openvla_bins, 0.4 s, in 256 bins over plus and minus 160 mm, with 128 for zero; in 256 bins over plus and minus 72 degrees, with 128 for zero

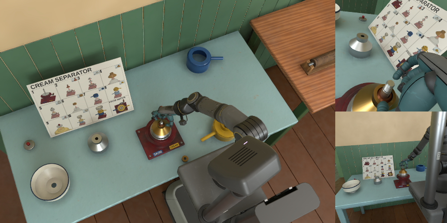R -28 51 1477, -25 70 67, -87 -47 16, 26, tips 13 12 90, 13 66 92, 5 36 62. Base. Camera 2266, 5 -42 -91

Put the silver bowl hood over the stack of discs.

129 120 110 128 128 128 84 128 128 128 128 128 128 128 128 128 128 128 128
